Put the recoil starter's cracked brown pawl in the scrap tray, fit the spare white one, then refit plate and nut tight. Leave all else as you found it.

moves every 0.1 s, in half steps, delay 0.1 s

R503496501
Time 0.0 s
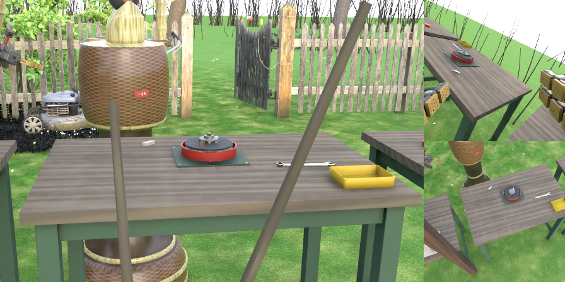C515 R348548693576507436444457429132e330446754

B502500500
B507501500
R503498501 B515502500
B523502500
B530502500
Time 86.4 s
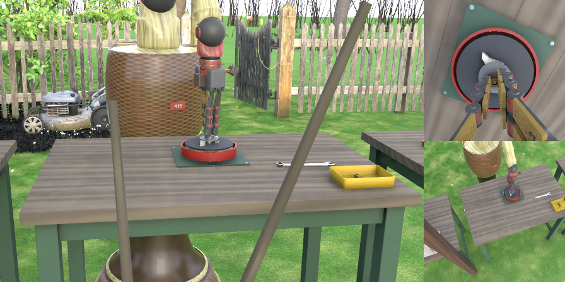C515 R507586620500600500549500413011e484428671

R500496500498612501500
R500496500498612501500
R500496500498610501500
R500496500500610500500
R498494501500604500500
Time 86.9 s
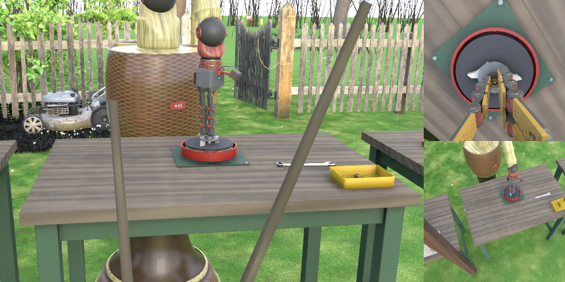C515 R507587620500600500449500414011e484428671

R498494501498564501500
R498494501498522501500
hold
hold
R498494501500500500510
R498494501500500500508
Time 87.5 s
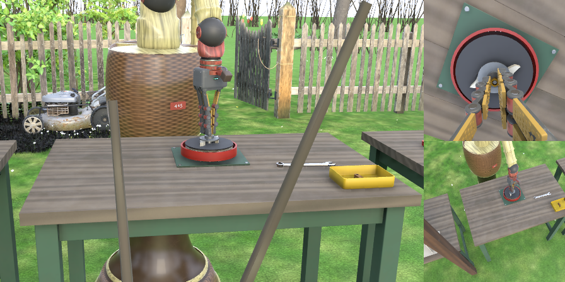C515 R507587620500600500420500440011e484428671

hold
hold
hold
hold
R499500503500492500500
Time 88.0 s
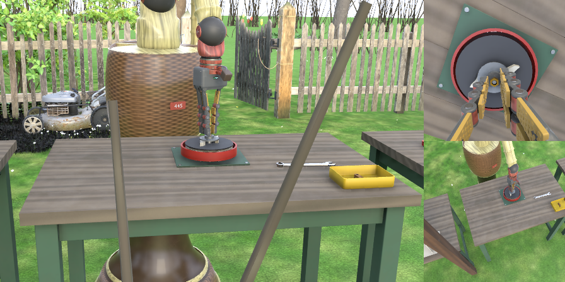C515 R507586620500600500420500440019e484428671

R499498503500452500500
R499496503500408500500
R499496503499388498500
R496496501499384498500
R496498501500384500500
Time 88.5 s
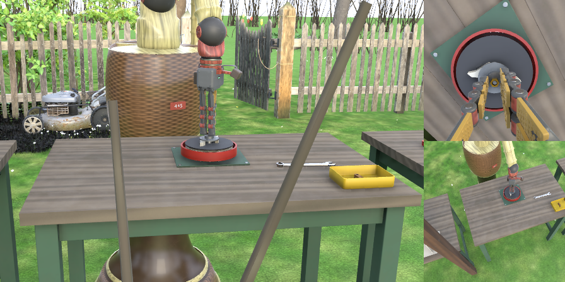C515 R507586620500600500476500403019e484428671

R499498503500384500500
R499498503502384499500
R498496501502384499500
R498496501500384500500
R498496501500384500500
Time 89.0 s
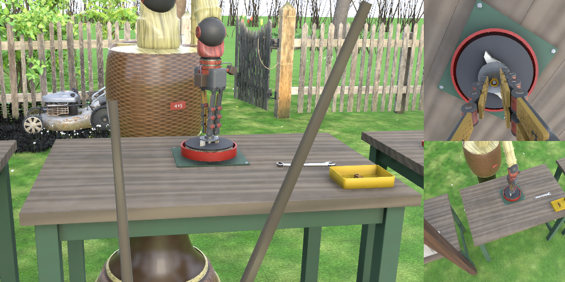C515 R507586620500600500575500433019e484428670

R499496503500384500500
R499498503499384498500
R498498501499384498500
R498496501500384500500
R498496501500384500500
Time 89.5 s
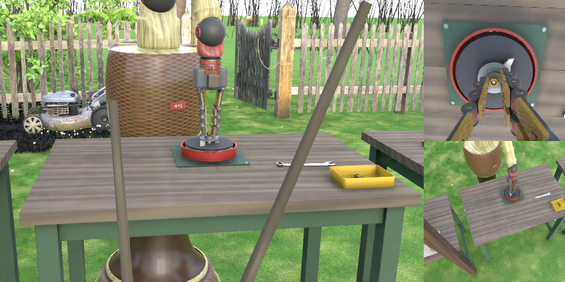C515 R507586620500600500594500535019e484428670

R498496501500384500500
R499498503500384500500
R499498503500384500500
R499498503500384500500
R498496501500384500500
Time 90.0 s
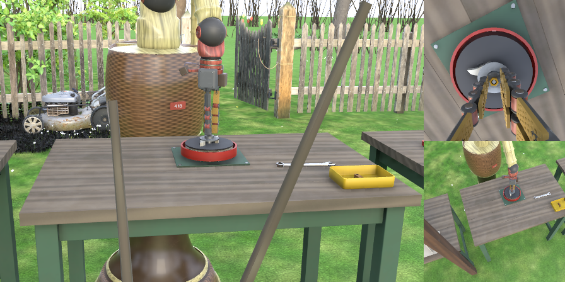C515 R507586620500600500512500599019e484428670

R498496501500384500500
R498496501500384500500
R499498503500384500500
R499498503500390500487
R499498503500432500500
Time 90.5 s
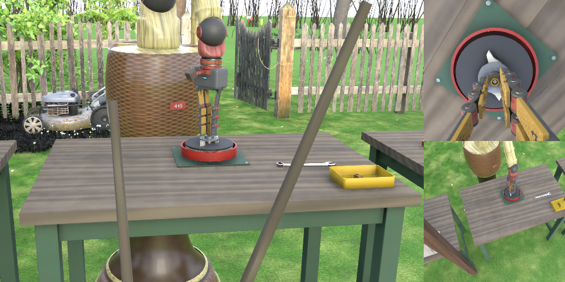C515 R507586620499600500418500557019e484428670

R498496501500476500500
hold
hold
hold
hold
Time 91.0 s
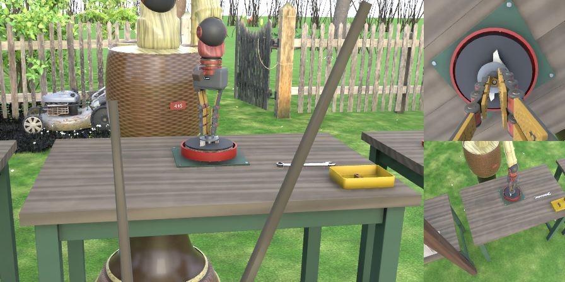C515 R507586620499600500408499539012e484428670

hold
hold
hold
R499496503499508498500
R499496503499548498500
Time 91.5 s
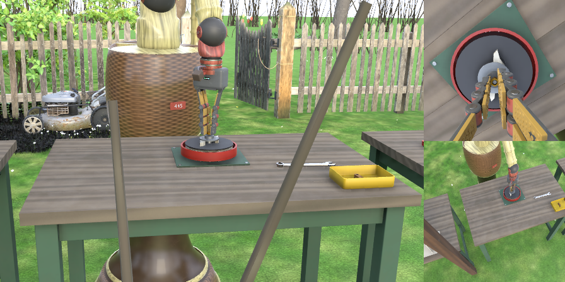C515 R507586620499600500408499540011e484428670

R499496503500592500500
R499496503500612500500
R499496503500616500500
R499496503500616500500
R499496503500616500500
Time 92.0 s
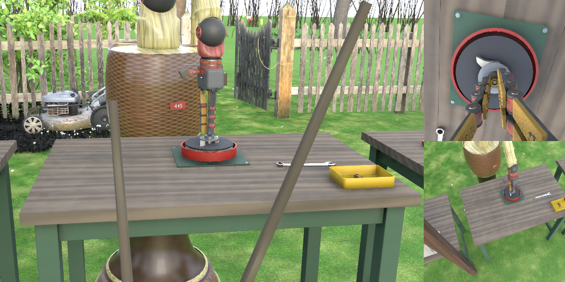C515 R507586620500600500473500596010e484428670

R499496503500616500500
R499496503500616500500
R499496503500616500500
R501496502500616500500
R501496502500616500500
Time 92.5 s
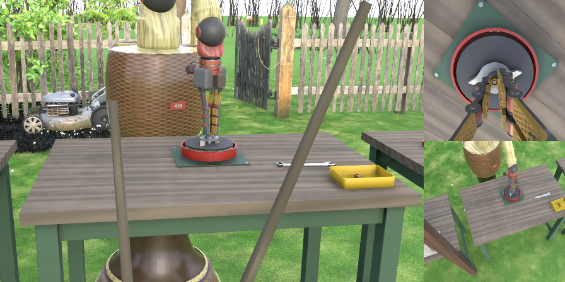C515 R507586620500600500573500568010e484428670

R501496502500616500500
R501496502500616500500
R501496502498616501500
R501496502498616501500
R501496502500616500500
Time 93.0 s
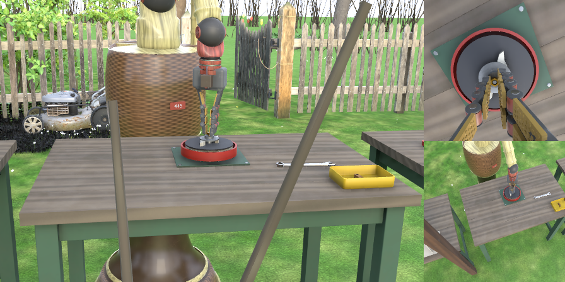C515 R506586620500600500594500467010e484428670

R500496500500616500500
R500496500500618500500
R500496500500618500500
R500496500498616501500
R500496500498616501500
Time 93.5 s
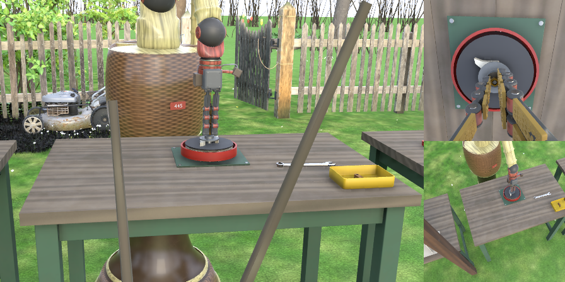C515 R507587620500600500514500401010e484428669

R500496500498616501500
R500496500498616501500
R498496501498608501500
R498496501500568500500
R498496501500524500500
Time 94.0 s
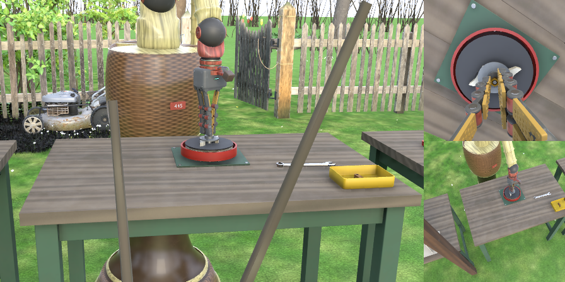C515 R507587620500600500423500436010e484428669

hold
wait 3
R498496501498500501510
R498496501498500501508
R498496501500500500500
hold
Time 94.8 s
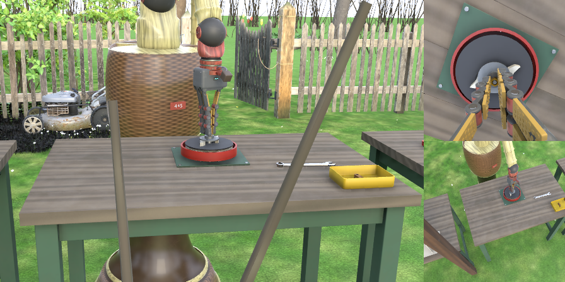C515 R507587620500600500420500440012e484428670

hold
hold
R499498503500474500500
R499496503500428500500
R499496503500396500500
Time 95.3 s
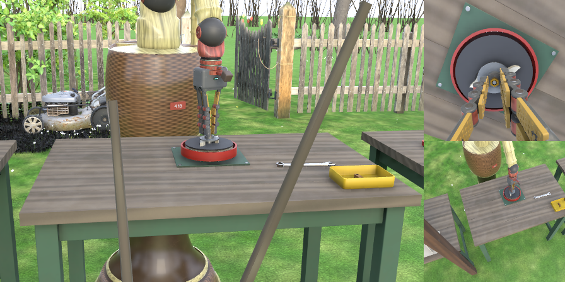C515 R507587620500600500425500434019e484428669

R498496501499386498500
R498498501501384497500
R497498503500384500500
R497498503500382500500
R499496503500382500500
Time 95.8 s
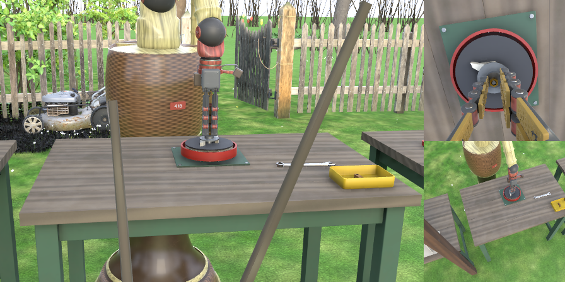C515 R507587620500600500518500402019e484427669

R498496501500384500500
R498498501500384500500
R499498503502384499500
R499496503502384499500
R498496501500384500500
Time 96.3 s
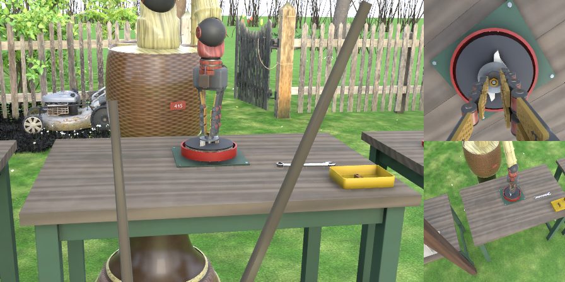C515 R507587620500600500596500472019e485427669

R498498501499384498500
R499498503500384500500
R497496503500384500500
R498496501500384500500
R498496501500384500500
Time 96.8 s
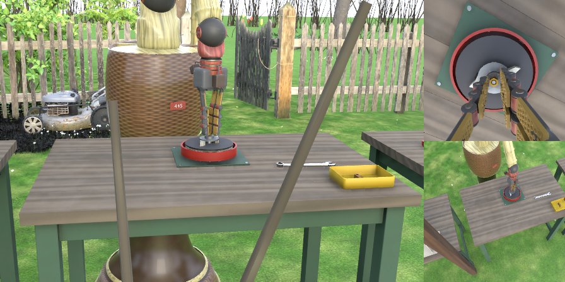C515 R507586620500600500570500572019e485427669

R498498501500384500500
R498498501500384500500
R499498503500384500500
R499496503502384499500
R498496501502384499500
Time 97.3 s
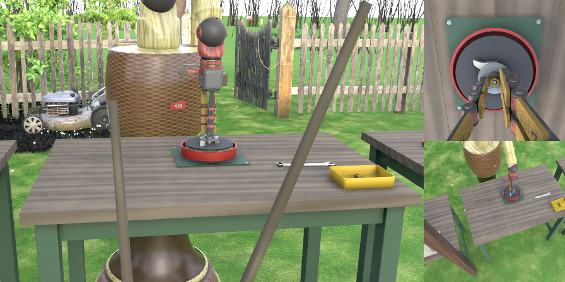C515 R507587620499600500469500595019e485427669

R498496501499384498500
R498496501499410498488
R499496503500456500500
hold
hold
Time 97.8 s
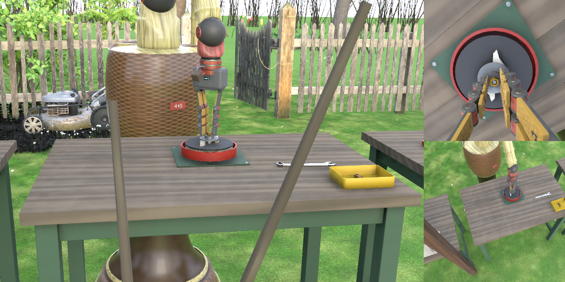C515 R507586620500600500408500539019e485427669

hold
hold
hold
hold
hold
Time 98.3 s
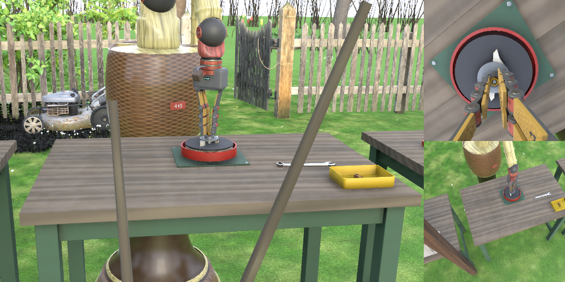C515 R507587620499600500408499539012e485427669

hold
R498496501500526500500
R498496501498572501500
R498498501498604501500
R498498501500614500500
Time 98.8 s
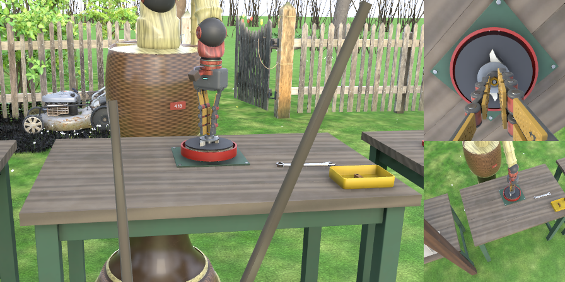C515 R507587620500600500421500561012e485427669

R498498501500616500500
R498498501500616500500
R498496501500616500500
R498496501498616501500
R499496503498616501500
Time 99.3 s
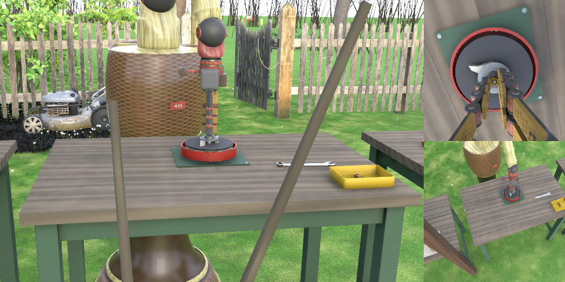C515 R507587620500600501516499599012e485427669

R499496503500616500500
R499496503500616500500
R499496503500618500500
R499496503500618500500
R499496503500616500500
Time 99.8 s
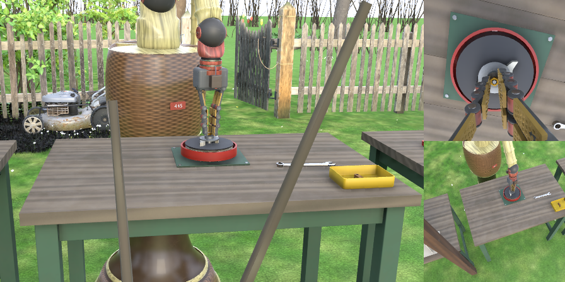C515 R507587620500600500595500531012e485427669

R499498503500616500500
R499498503500616500500
R501498502500616500500
R501498502500616500500
R501498502498616501500
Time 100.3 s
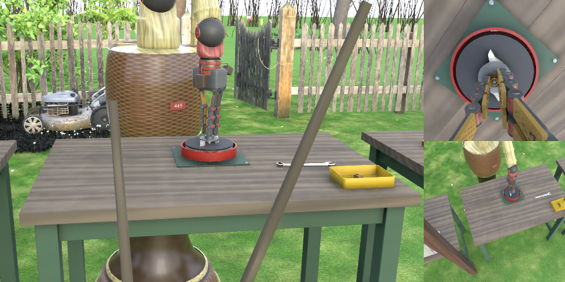C515 R506587620500600500571500430012e485427668

R501498502498616501500
R501498502500616500500
R501498502500616500500
R501496502500616500500
R500496500500616500500
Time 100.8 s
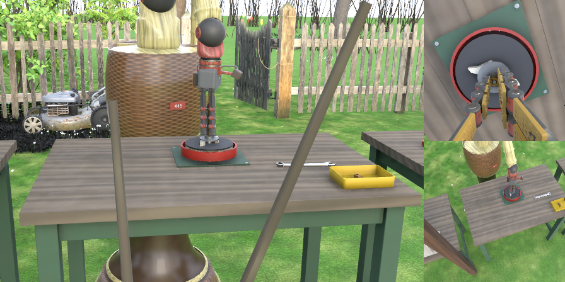C515 R506587620500600500471500404012e485427669

R500496500498590501500
R500496500498544501500
hold
hold
R500496500499500498510
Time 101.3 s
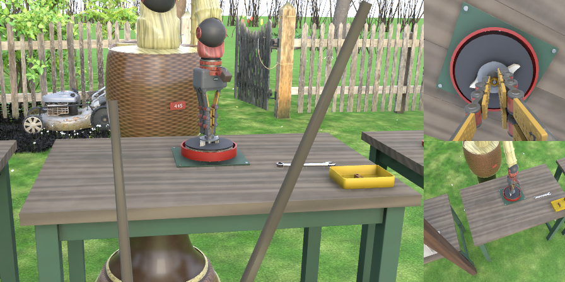C515 R507587620500600500420500440012e485427669

R500496500500500500507
hold
hold
hold
hold
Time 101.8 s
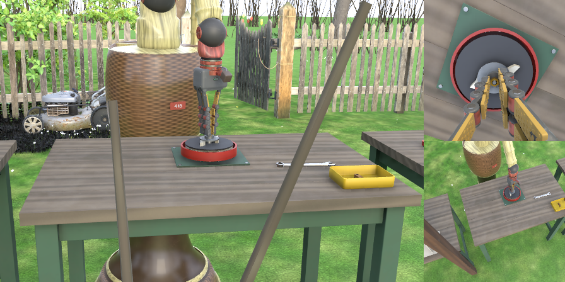C515 R507587620500600500420500440016e485427669

R497498503499490498500
R497498503499450498500
R499496503500408500500
R500496500500388500500
R498496501500384500500
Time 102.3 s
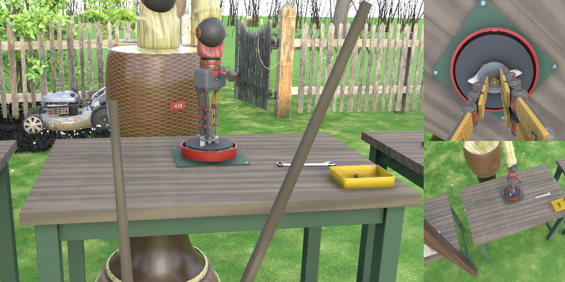C515 R507587620500600500446500416019e485427669

R496498501500384500500
R499498503500384500500
R499498503502384499500
R498496501502384499500
R498496501499384498500
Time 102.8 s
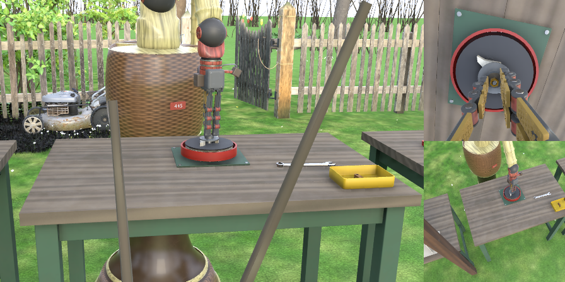C515 R507587620500600500550500413019e485427668

R499498503499384498500
R497498503500384500500
R498496501500384500500
R498496501500384500500
R498498501500384500500
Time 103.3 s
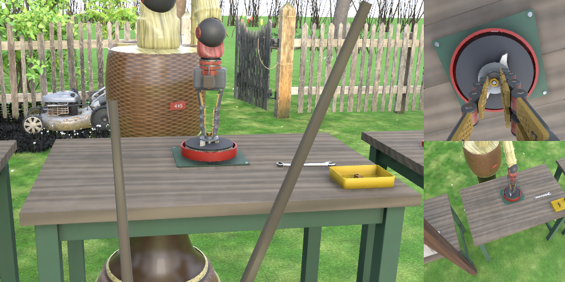C515 R507587620500600500600500504019e485427668

R499498503500384500500
R499496503500384500500
R498496501500384500500
R498498501500384500500
R498498501500384500500
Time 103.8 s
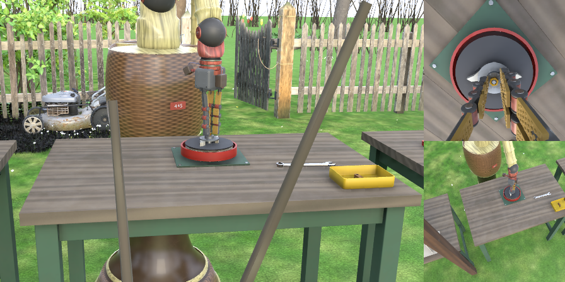C515 R507587620500600500543500590019e485427668

R499498503500384500500
R499496503500384500500
R499496503500384500500
R498496501500384500500
R498498501502392499488
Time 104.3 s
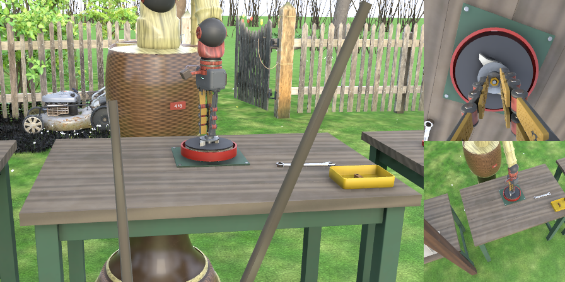C515 R507587620500600500440500580019e485427668

R498498501500432500500
R498496501500474500500
hold
hold
hold
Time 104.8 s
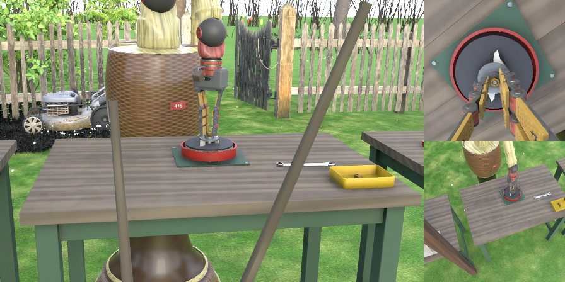C515 R507587620499600500408499539014e485427668

hold
hold
hold
hold
R499498503499508498500
